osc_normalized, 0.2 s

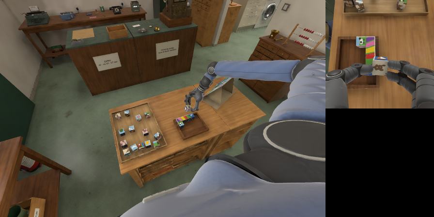R 641 -560 133, 7 35 -93, 98 -19 0, 32, tips 0 -27 159, 15 27 160, -15 27 159. Base. Head -28 50. Camera 124 -47 959, 56 -30 -77, -47 -88 0

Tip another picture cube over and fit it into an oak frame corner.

[-0.069, -0.183, -0.004, 0.274, -0.096, -0.318, 0.78, 0.000, 0.000, 0.000, 0.000, 0.000, 0.000, 0.000, 0.000, 0.000, 0.000, 0.000, 0.000, 0.000, 0.000]
